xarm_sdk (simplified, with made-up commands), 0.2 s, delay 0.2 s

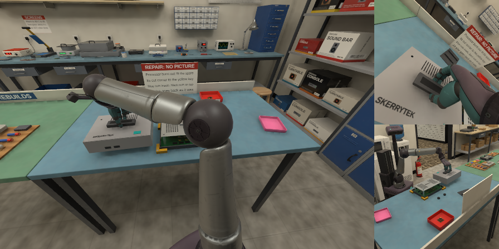R 603 184 973, 0 0 -100, 96 -27 0, 30, tips 15 24 124, 24 68 125, 7 68 125, -10 42 56, -22 41 51. Base. Head -24 37. Camera 22 119 1341, 73 -32 -61, -41 -91 0
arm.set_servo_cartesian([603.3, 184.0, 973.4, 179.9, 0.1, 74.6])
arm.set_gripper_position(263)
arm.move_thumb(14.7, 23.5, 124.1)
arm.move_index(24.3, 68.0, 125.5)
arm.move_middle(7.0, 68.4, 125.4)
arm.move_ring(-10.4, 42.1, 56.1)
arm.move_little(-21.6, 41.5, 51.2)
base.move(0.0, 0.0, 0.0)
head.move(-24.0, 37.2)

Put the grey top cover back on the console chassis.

arm.set_servo_cartesian([583.5, 118.1, 1066.2, 179.9, 0.2, 74.1])
arm.set_gripper_position(134)
arm.move_thumb(19.0, 61.4, 108.9)
arm.move_index(21.5, 48.3, 119.1)
arm.move_middle(5.7, 49.4, 117.8)
arm.move_ring(-10.2, 42.0, 56.3)
arm.move_little(-21.0, 41.0, 51.9)
